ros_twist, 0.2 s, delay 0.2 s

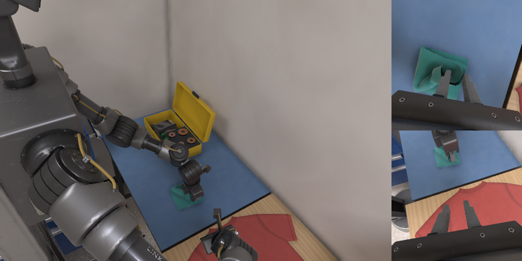R 435 -277 156, 24 57 -79, 97 -17 17, 30. L 507 -31 44, 18 11 -98, -7 -99 -12, 26. Base. Camera 88 -672 1072, 41 64 -65, 85 -52 3

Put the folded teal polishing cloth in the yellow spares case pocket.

right_twist: {linear: {x: 0.000, y: 0.000, z: 0.000}, angular: {x: 0.00, y: 0.00, z: 0.00}}
right_gripper: {position: 0.030}
left_twist: {linear: {x: -0.011, y: 0.021, z: 0.072}, angular: {x: -0.15, y: 0.00, z: 0.11}}
left_gripper: {position: 0.031}
cmd_vel: {linear: {x: 0.000, y: 0.000}, angular: {z: 0.00}}
